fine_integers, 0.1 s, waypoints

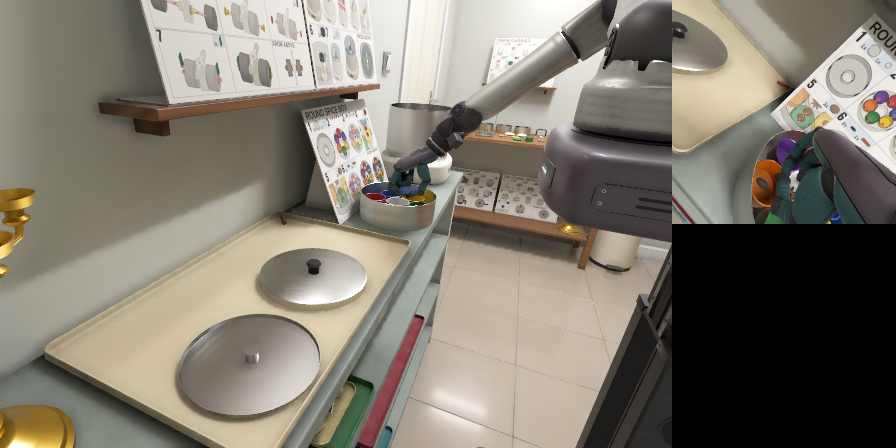R 419 -299 79, 0 0 -100, 96 27 0, 1, tips 17 34 106, 19 56 108, 7 45 65, -10 42 58, -22 41 53. Base. Camera 199 620 400, 38 -84 -40, -90 -43 4
41905,-29879,7914,19017,25004,24,107,1748,3445,10621,1898,5622,10761,663,4482,6482,-1022,4198,5783,-2186,4112,5263,0,0,0

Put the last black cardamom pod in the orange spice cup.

42171,-29974,4714,19258,24871,9,0,1761,3837,10427,1956,5265,10561,661,4460,6559,-1063,4234,5823,-2153,4117,5258,-10,3,2
